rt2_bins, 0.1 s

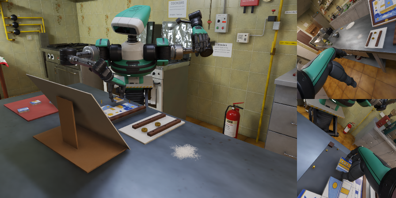R 467 -75 64, -2 1 -100, -69 72 2, 30, tips 15 15 124, 15 75 125, 7 45 63, -10 43 56, -22 42 51. L 379 366 307, 16 0 -99, -99 0 -16, 96, tips 15 12 123, 21 -106 124, 4 -106 125, -13 -107 122, -28 -104 102. Base. Camera 1627 68 468, -94 2 -34, 3 100 -1

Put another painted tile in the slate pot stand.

0 127 129 123 128 128 128 216 128 128 128 128 128 128 128 128 128 128 128 128 128 128 128 128 128 128 128 128 128 0 128 128 128 128 128 128 128 128 128 128 128 128 128 128 128 128 128 128
